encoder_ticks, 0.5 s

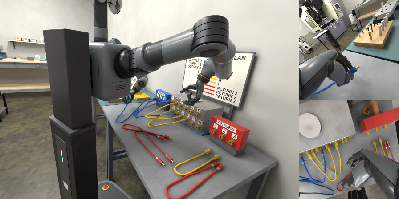R joints 77 120 -96 114 -53 72 -100, 382 -313 1057, -12 86 -50, 6 -50 -87, 47, tips 17 15 124, 26 79 125, 6 79 125, -13 41 66. L joints 101 39 -125 95 -77 83 10, 430 183 881, 12 13 -98, 55 -84 -4, 9, tips 17 -36 122, 25 -62 125, 6 -60 124, -14 -43 56. Torso joints 686. Base. Camera -394 -630 1279, 77 56 -30, 61 -79 8
2929,3410,957,3346,1447,2869,915,47,17,15,124,26,79,125,6,79,125,-13,41,66,3195,2488,626,3125,1177,2998,2163,9,17,-36,122,25,-62,125,6,-60,124,-14,-43,56,686,0,0,2048

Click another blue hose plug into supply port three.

2929,3411,957,3347,1447,2868,915,48,17,15,124,26,79,125,6,79,125,-13,41,66,3204,2601,620,3228,1131,2897,2187,0,21,-67,108,23,-43,118,6,-44,117,-13,-43,57,686,0,0,2048
